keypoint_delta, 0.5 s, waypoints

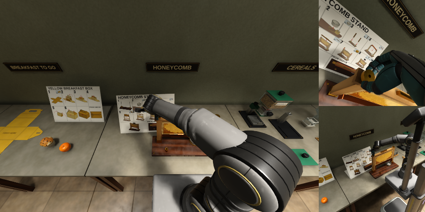R -5 485 404, -1 100 -1, 30 2 95, 22, tips 13 22 104, 21 57 105, 5 57 105. Base. Head 0 45. Camera 784, 0 71 71, 100 0 0

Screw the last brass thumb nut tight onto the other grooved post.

R498500498488501545517499466t503515496i498492498m500490497 B500500500 E500500
